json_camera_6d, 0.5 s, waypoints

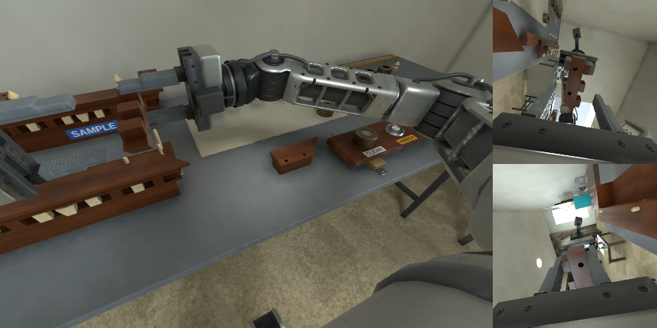R -152 -83 289, -91 29 -28, 0 70 72, 39. L -195 -37 248, 91 -31 28, -1 -68 -73, 66. Base. Head -24 46. Camera 1221, 0 -69 -72
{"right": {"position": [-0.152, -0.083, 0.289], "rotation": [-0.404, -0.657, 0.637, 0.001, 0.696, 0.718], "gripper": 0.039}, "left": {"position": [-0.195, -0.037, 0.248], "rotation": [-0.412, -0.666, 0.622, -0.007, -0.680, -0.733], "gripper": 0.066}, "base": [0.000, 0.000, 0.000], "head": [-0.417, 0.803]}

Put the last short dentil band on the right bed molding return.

{"right": {"position": [-0.152, -0.083, 0.289], "rotation": [-0.404, -0.656, 0.637, 0.001, 0.696, 0.718], "gripper": 0.029}, "left": {"position": [-0.145, -0.054, 0.261], "rotation": [-0.404, -0.665, 0.628, 0.002, -0.687, -0.727], "gripper": 0.066}, "base": [0.000, 0.000, 0.000], "head": [-0.416, 0.803]}
